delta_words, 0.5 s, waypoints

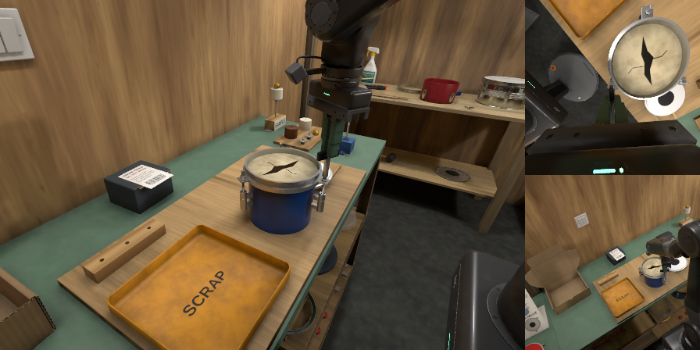R 133 218 489, 0 100 1, -46 -1 89, 7. Base. Camera 1230, 1 49 87, 100 -2 0

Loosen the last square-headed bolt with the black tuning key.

R left 1 up 1 away 1 ccw 50 close 7 B501501500
